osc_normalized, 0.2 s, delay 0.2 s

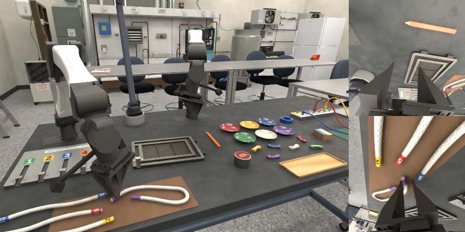R 513 -188 882, 5 32 -94, -83 -52 -22, 23. L 261 193 963, -5 -26 -96, 97 -24 1, 60. Camera 980 -224 1266, -85 39 -35, 41 91 0

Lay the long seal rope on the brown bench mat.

[0.000, -0.008, 0.126, -0.009, 0.028, -0.019, 0.32, 0.000, 0.000, 0.000, 0.000, 0.000, 0.000, -0.60]
